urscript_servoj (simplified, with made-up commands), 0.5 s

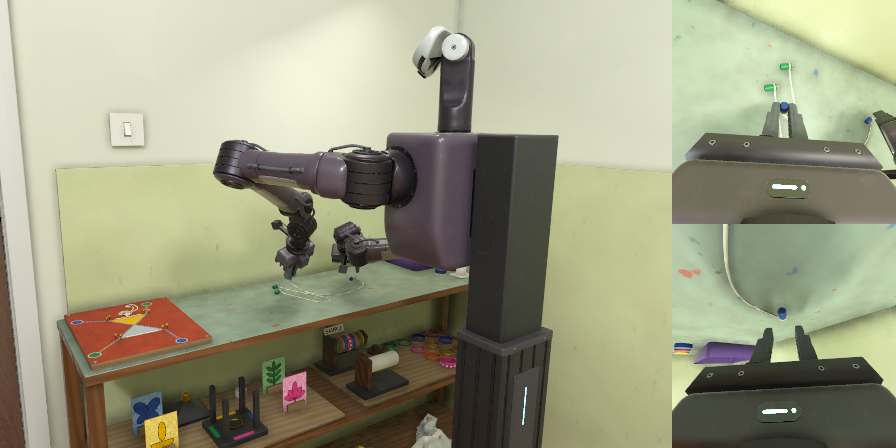R joints 40 13 -61 71 61 -84 34, 639 -177 43, 51 -49 -71, 69 72 0, 31. L joints 95 32 -118 98 -39 -27 -18, 601 85 77, 58 -16 -80, 13 -95 28, 12. Torso joints 720. Base. Camera -720 862 525, 80 -57 -19, -58 -81 2
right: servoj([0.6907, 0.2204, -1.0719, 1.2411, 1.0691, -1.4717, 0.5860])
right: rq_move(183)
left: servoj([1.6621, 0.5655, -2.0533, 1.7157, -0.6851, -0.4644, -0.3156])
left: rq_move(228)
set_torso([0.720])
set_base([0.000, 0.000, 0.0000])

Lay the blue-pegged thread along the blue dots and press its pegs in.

right: servoj([0.6240, 0.1726, -1.0002, 1.1755, 1.0136, -1.3574, 0.6219])
right: rq_move(255)
left: servoj([1.6608, 0.5639, -2.0535, 1.7110, -0.6837, -0.4615, -0.3174])
left: rq_move(255)
